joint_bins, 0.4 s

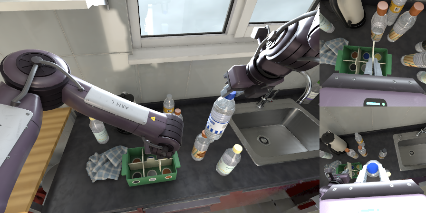R joints 146 57 -113 124 -79 12 -29, 480 -217 1259, 50 5 -86, 9 -100 0, 31. L joints 104 4 -118 107 -71 -22 21, 464 5 979, 49 8 -87, 14 -99 -1, 3. Torso joints 813. Base. Head 0 44. Camera 139 -2 1528, 72 0 -69, 0 -100 0

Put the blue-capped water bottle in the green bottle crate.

128 128 128 128 128 128 128 1 122 127 123 126 133 121 128 0 128 128 128 128 128 128
